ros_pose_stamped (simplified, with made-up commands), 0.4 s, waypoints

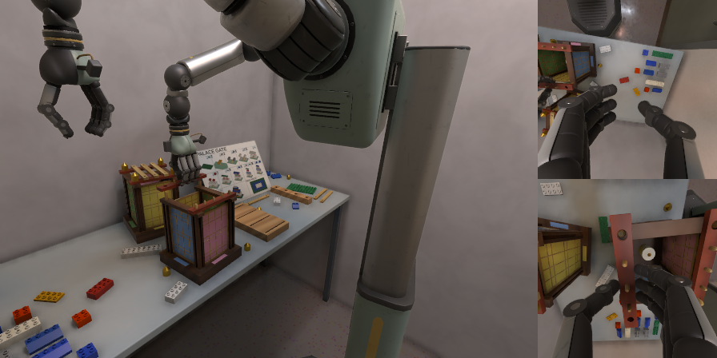R 534 9 283, -2 -1 -100, -99 15 2, 20, tips 0 -20 145, 23 18 146, 0 18 147, -23 18 146. L 500 318 492, 1 -1 -100, 13 99 -1, 31, tips 0 25 145, 23 -23 147, 0 -23 147, -23 -24 147. Base. Camera -96 644 604, 42 -84 -34, -89 -46 4
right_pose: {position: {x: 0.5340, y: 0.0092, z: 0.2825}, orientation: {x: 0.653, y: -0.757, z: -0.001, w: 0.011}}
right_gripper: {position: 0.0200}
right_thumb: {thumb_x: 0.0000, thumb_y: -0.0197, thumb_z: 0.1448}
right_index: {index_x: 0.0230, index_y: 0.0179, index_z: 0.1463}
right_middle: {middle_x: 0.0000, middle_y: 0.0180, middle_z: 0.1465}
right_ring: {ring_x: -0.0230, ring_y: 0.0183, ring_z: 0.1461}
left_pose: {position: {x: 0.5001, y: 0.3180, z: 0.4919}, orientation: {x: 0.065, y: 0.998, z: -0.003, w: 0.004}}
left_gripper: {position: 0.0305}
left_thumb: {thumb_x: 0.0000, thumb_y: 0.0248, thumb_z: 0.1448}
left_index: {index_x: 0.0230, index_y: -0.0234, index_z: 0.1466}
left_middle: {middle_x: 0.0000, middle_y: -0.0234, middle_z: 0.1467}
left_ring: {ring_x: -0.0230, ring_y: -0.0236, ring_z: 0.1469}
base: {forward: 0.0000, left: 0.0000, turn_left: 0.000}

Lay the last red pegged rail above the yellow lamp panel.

right_pose: {position: {x: 0.5347, y: 0.0071, z: 0.2717}, orientation: {x: 0.653, y: -0.758, z: -0.001, w: 0.011}}
right_gripper: {position: 0.0056}
right_thumb: {thumb_x: 0.0000, thumb_y: -0.0145, thumb_z: 0.1433}
right_index: {index_x: 0.0230, index_y: 0.0154, index_z: 0.1455}
right_middle: {middle_x: 0.0000, middle_y: 0.0154, middle_z: 0.1457}
right_ring: {ring_x: -0.0230, ring_y: 0.0154, ring_z: 0.1452}
left_pose: {position: {x: 0.5006, y: 0.3183, z: 0.4918}, orientation: {x: 0.065, y: 0.998, z: -0.003, w: 0.004}}
left_gripper: {position: 0.0303}
left_thumb: {thumb_x: 0.0000, thumb_y: 0.0256, thumb_z: 0.1447}
left_index: {index_x: 0.0230, index_y: -0.0229, index_z: 0.1465}
left_middle: {middle_x: 0.0000, middle_y: -0.0228, middle_z: 0.1467}
left_ring: {ring_x: -0.0230, ring_y: -0.0237, ring_z: 0.1469}
base: {forward: 0.0000, left: 0.0002, turn_left: 0.001}
